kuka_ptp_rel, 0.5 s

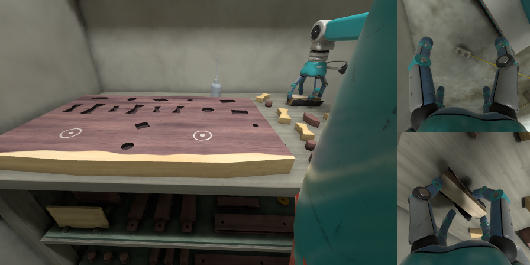R joints -10 77 19 46 74 -85 -86, 186 -836 845, -1 -4 -100, 81 59 -3, 102, tips 0 -55 125, 30 0 121, 0 60 127, -32 0 122. L joints -11 32 -55 56 -162 24 -49, 44 375 378, 0 0 -100, 0 -100 0, 126, tips 0 73 123, 73 0 123, 0 -73 123, -73 0 123. Torso joints 423. Base. Head -52 30. Camera 132 -70 1040, 53 -68 -50, -79 -61 0

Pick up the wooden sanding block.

R: PTP_REL {A1 -0.45, A2 -0.03, A3 0.25, A4 0.61, A5 0.07, A6 0.00, A7 0.40}
R: GRIP(126.1)
R: SET_thumb({thumb_x 0.0, thumb_y -21.3, thumb_z -5.6})
R: SET_index({index_x 3.6, index_y 0.0, index_z 0.2})
R: SET_middle({middle_x 0.0, middle_y 16.0, middle_z -5.4})
R: SET_ring({ring_x -3.1, ring_y 0.0, ring_z -0.4})
L: PTP_REL {A1 0.09, A2 -0.01, A3 -0.12, A4 -0.18, A5 0.22, A6 -0.17, A7 -0.10}
